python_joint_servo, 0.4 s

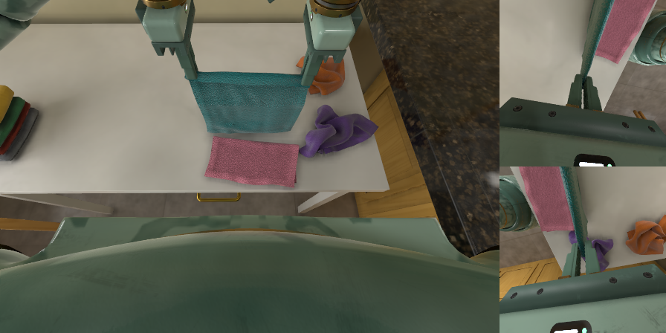R joints 117 32 -99 110 -109 103 -46, 446 -114 1013, 0 0 -100, 100 -1 0, 9. L joints 94 31 -71 107 141 -135 37, 457 117 1016, -1 0 -100, -100 0 1, 5. Torso joints 284. Base. Head 0 69. Camera 144 0 1292, 36 0 -93, 0 -100 0
right.servo_j([2.037, 0.566, -1.736, 1.919, -1.895, 1.795, -0.803])
right.gripper.move(0.009)
left.servo_j([1.635, 0.539, -1.241, 1.875, 2.457, -2.363, 0.639])
left.gripper.move(0.005)
torso.move(0.284)
base.move(0.000, 0.000, 0.000)
head.move(0.002, 1.200)

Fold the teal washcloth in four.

right.servo_j([2.073, 0.567, -1.717, 1.941, -1.868, 1.831, -0.799])
right.gripper.move(0.005)
left.servo_j([1.697, 0.550, -1.263, 1.915, 2.512, -2.359, 0.672])
